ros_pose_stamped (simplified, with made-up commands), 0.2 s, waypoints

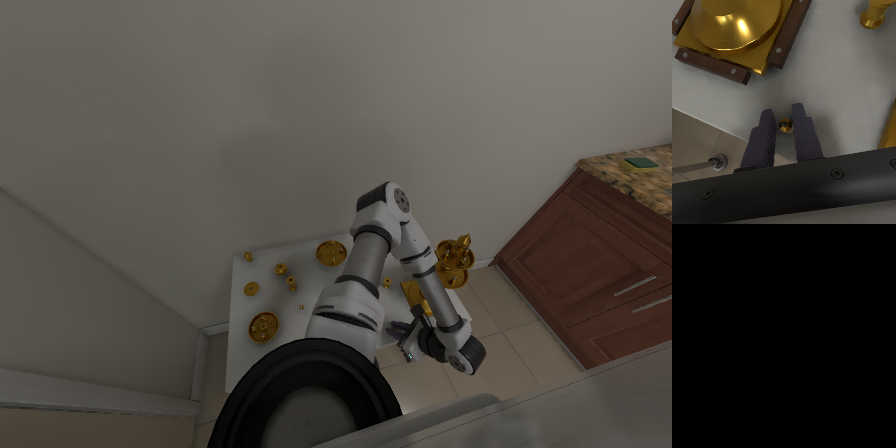R 417 -241 23, 56 36 -75, 54 -84 0, 18. Base. Head -14 48. Camera 246 -19 741, 65 -16 -74, -25 -97 0
pose: {position: {x: 0.4167, y: -0.2407, z: 0.0233}, orientation: {x: -0.898, y: -0.262, z: -0.340, w: 0.099}}
gripper: {position: 0.0181}
base: {forward: 0.0000, left: 0.0000, turn_left: 0.000}
head: {pan: -0.249, tilt: 0.838}

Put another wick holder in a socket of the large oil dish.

pose: {position: {x: 0.4165, y: -0.2407, z: 0.0236}, orientation: {x: -0.898, y: -0.263, z: -0.340, w: 0.099}}
gripper: {position: 0.0005}
